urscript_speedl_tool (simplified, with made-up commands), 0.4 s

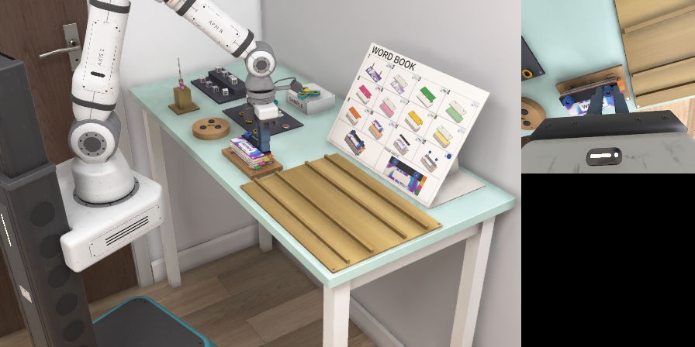R -23 750 1393, 0 100 0, 32 0 -95, 18. Base. Camera 810, -2 51 86, 100 4 0

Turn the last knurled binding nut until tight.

speedl(in_tool([0.000, 0.000, 0.000, 0.00, 0.00, 0.02]), a=5)
rq_move(177)
set_base([0.000, 0.000, 0.000])
